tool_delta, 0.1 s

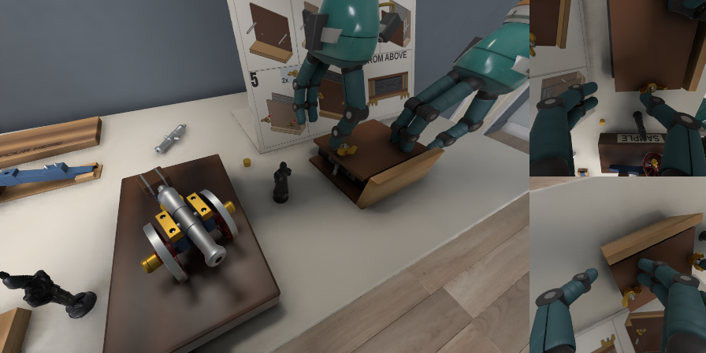R 247 173 250, -30 95 -5, -94 -30 -18, 56, tips 0 -37 145, 12 36 147, -12 36 147. L 86 151 265, 0 100 0, 37 0 -93, 59, tips 0 40 146, 12 -36 147, -12 -36 147. Base. Head 15 45. Camera 226, 0 71 71, 100 0 0

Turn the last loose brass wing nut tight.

R501496514504501501497t500500500i500497502m500496501 L514494499500500500495t500495500i500500500m500499500 B500500500 E501500
